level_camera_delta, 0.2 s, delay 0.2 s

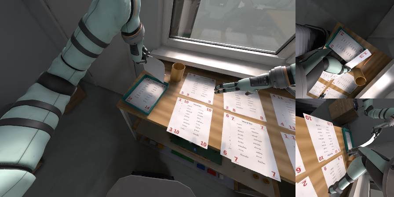R 333 323 260, 5 93 37, -99 0 14, 81, tips 13 -19 98, 18 98 100, 3 98 100. L -10 216 380, 51 50 70, 26 -87 42, 0, tips 13 -33 105, 14 -44 106, 6 -37 58. Base. Head 6 36. Camera 451, -3 80 60, 100 3 0

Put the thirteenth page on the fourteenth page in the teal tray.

R500500500t500500501i500499500m500500500 L478564471491492488501t500492497i500507498m500500500 B500500500
